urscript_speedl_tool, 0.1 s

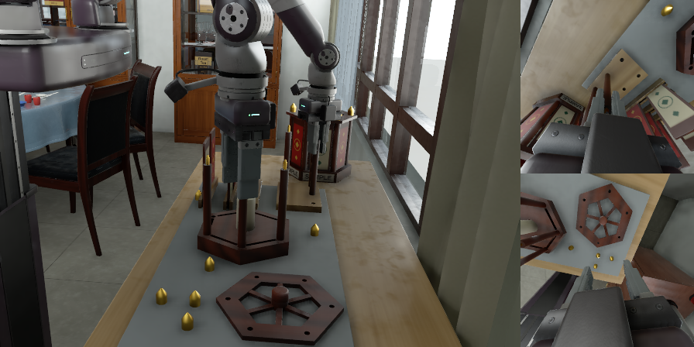R -19 236 649, 1 100 0, 37 0 -93, 58. L 154 321 1148, 0 100 1, -89 0 -45, 15. Base. Camera 471, 1 32 95, 100 -4 0

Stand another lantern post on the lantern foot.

speedl(in_tool([0.000, 0.000, 0.000, 0.00, 0.00, 0.00]), a=5) # right
rq_move(98) # right
speedl(in_tool([0.000, 0.000, 0.000, 0.00, 0.00, 0.00]), a=5) # left
rq_move(236) # left
set_base([0.000, 0.000, 0.00])
